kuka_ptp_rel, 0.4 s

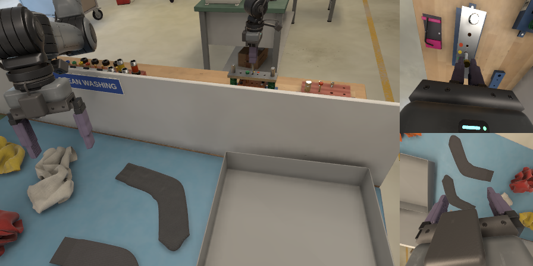R joints 25 -2 -1 92 -6 -103 7, 598 -221 386, 24 0 -97, 0 -100 0, 94. L joints -36 82 -59 127 9 -42 -39, 10 353 185, 1 -1 -100, 88 -48 1, 15. Torso joints 785. Base. Camera 1017 15 727, -75 6 -66, 16 98 -9

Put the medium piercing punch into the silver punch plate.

L: PTP_REL {A1 0.43, A2 -1.28, A3 0.17, A4 -1.47, A5 -0.75, A6 0.35, A7 -0.13}
L: GRIP(0.0)
